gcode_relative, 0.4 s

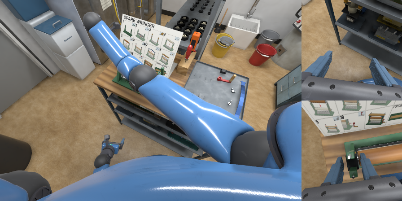R 708 88 1048, 27 -21 -94, -61 -79 0, 42. L 334 193 668, 66 -13 -74, -27 -96 -7, 94. Base. Camera 97 -10 1528, 50 -8 -86, -16 -99 0

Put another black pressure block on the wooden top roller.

T1 G91 G1 X-2.8 Y2.6 Z30.8 A0.8 B-1.6 C0.0 S42.1
